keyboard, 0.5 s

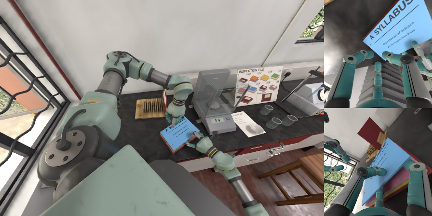R 172 582 368, -54 11 83, 16 99 -3, 55, tips 0 14 132, 36 28 147, -37 29 147. L 62 503 378, -11 99 -6, 94 12 32, 24, tips 0 19 146, 17 -10 147, -18 -10 147. Base. Head 43 45. Camera 1527, 0 71 70, 100 0 0

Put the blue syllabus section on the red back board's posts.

R> x15 L> d4 r24 w52 i5 q31 j2
